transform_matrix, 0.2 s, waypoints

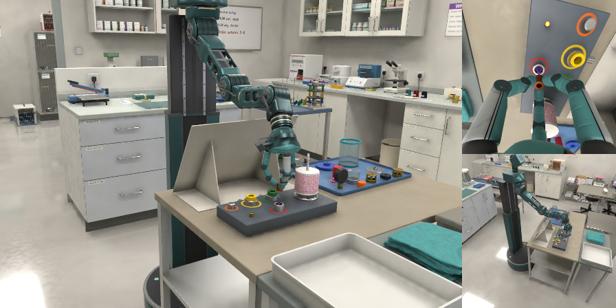R 694 63 126, -1 0 -100, -99 11 1, 13, tips 0 -14 152, 13 8 152, -13 8 153. Base. Camera 1700 -431 508, -91 31 -26, 32 95 1
matrix: -0.107 -0.994 -0.006 0.694 -0.994 0.107 -0.005 0.063 0.005 0.006 -1.000 0.126; gripper: 0.013; thumb: 0.000 -0.014 0.152; index: 0.013 0.008 0.152; middle: -0.013 0.008 0.153
base: 0.000 0.000 0.000

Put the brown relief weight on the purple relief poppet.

matrix: -0.108 -0.994 -0.001 0.695 -0.994 0.108 -0.006 0.062 0.006 0.001 -1.000 0.113; gripper: 0.000; thumb: 0.000 -0.005 0.148; index: 0.004 0.001 0.147; middle: -0.002 -0.001 0.146
